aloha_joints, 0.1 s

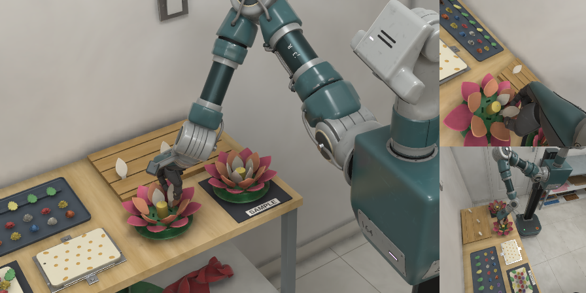R joints -7 125 -34 129 -127 58 -49, 322 -490 77, -4 -4 -100, 28 -96 2, 14, tips 15 27 124, 15 67 125, 7 44 64, -10 41 58, -22 41 52. Torso joints 663. Base. Camera 659 681 1035, -30 -76 -57, -91 40 -5
[-0.126, 2.173, -0.595, 2.249, -2.225, 1.019, -0.857, 0.15, 0.015, 0.027, 0.124, 0.015, 0.067, 0.125, 0.007, 0.044, 0.064, -0.010, 0.041, 0.058, -0.022, 0.041, 0.052, 0.663, 0.000, 0.000, 0.000]

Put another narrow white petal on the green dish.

[-0.142, 2.150, -0.591, 2.245, -2.251, 1.031, -0.842, 0.00, 0.015, 0.034, 0.122, 0.016, 0.060, 0.123, 0.007, 0.045, 0.064, -0.011, 0.042, 0.058, -0.021, 0.041, 0.053, 0.663, 0.000, 0.000, 0.000]
